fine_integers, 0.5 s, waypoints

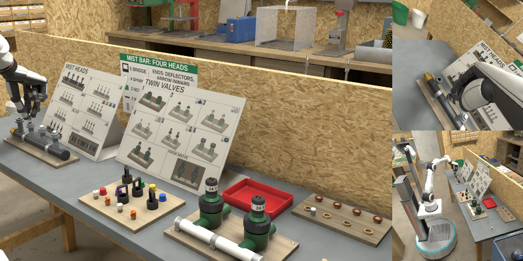R 431 661 136, 3 2 -100, 82 57 4, 2, tips 21 55 176, 34 77 178, 9 79 177, -14 60 84, -31 58 77. Base. Camera 16 -784 581, 59 73 -35, 77 -63 0
43095,66097,13579,14492,27624,499,181,2093,5493,17624,3394,7729,17828,860,7878,17732,-1438,5952,8443,-3108,5790,7661,0,0,0

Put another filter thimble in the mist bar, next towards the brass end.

43088,66175,12593,14637,27908,803,0,2088,5831,17521,3278,7535,17763,854,7659,17625,-1448,5954,8441,-3052,5792,7673,14,-12,0
